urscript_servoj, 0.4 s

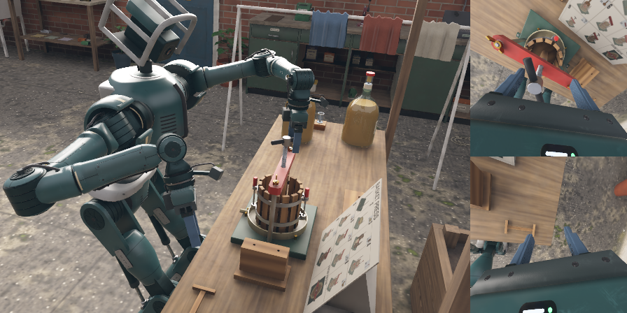R joints 123 95 -107 131 -102 93 9, 364 -418 320, 35 -19 -92, 37 -87 32, 60. L joints 107 24 -93 84 -75 96 78, 495 91 355, -1 1 -100, 32 -95 -1, 90. Torso joints 350. Base. Camera 643 -1102 913, -24 85 -46, 95 30 5
servoj([2.1524, 1.6525, -1.8699, 2.2818, -1.7888, 1.6314, 0.1597]) # right
rq_move(116) # right
servoj([1.8701, 0.4207, -1.6310, 1.4592, -1.3079, 1.6761, 1.3652]) # left
rq_move(45) # left
set_torso([0.350])
set_base([0.000, 0.000, 0.0000])

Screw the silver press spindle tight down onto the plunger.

servoj([2.1530, 1.6522, -1.8693, 2.2829, -1.7882, 1.6326, 0.1605]) # right
servoj([1.8801, 0.5012, -1.6256, 1.5958, -1.3032, 1.6705, 1.4166]) # left
set_base([0.000, 0.000, -0.0003])
